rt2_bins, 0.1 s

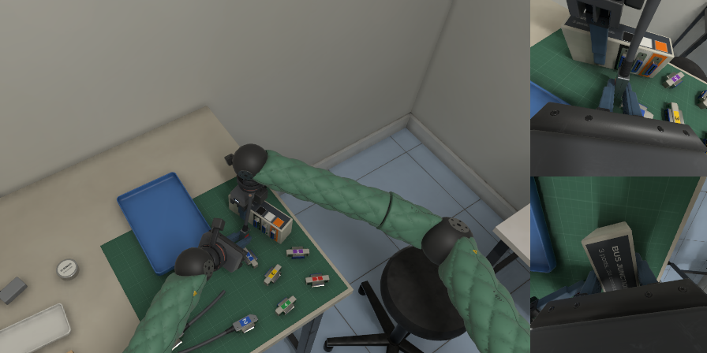R 920 -348 836, 0 0 -100, 15 -99 0, 50. L 866 -271 836, 12 -83 -55, -99 -15 1, 15. Camera 386 155 2022, 40 -42 -82, -69 -72 3

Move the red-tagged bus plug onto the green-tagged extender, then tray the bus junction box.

0 128 128 128 128 128 128 163 127 133 136 128 128 128 255
